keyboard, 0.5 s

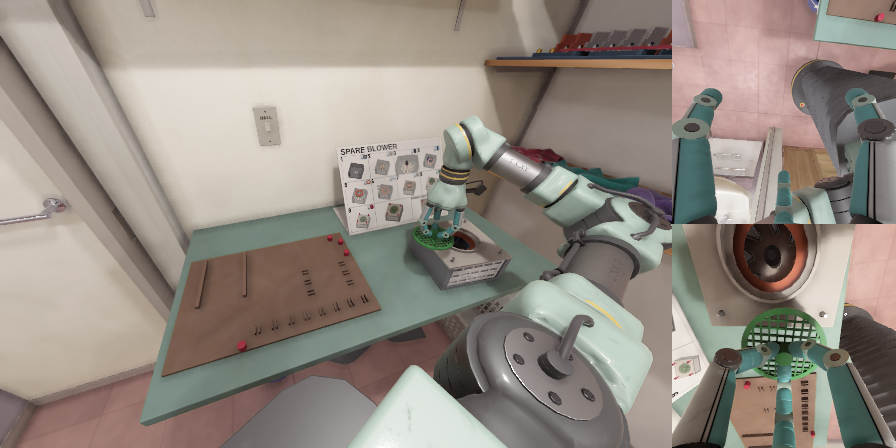R 267 370 475, 0 100 -1, -30 -1 -95, 14, tips 0 -15 146, 13 7 146, -14 8 146. L -395 180 -45, 0 100 0, 58 0 81, 142, tips 0 82 147, 71 -41 147, -71 -41 147. Base. Head -42 36. Camera 527, 0 59 81, 100 0 0

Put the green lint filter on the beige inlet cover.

R> d85 f18 w34 q1 x14
